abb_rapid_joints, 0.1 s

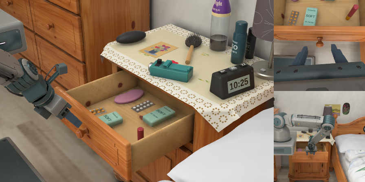R joints 18 84 38 130 15 -23 61, 310 252 119, -5 55 -84, 99 10 1, 62. Torso joints 487. Camera 1152 -147 734, -69 53 -50, 62 78 -2
MoveAbsJ [17.8,84.1,38.2,130.2,15.0,-23.4,60.9], vmax, fine, tool0;
g_MoveTo 62.0;
Set_torso [486.7];

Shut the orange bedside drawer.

MoveAbsJ [20.4,92.8,38.1,126.6,11.6,-27.1,61.5], vmax, fine, tool0;
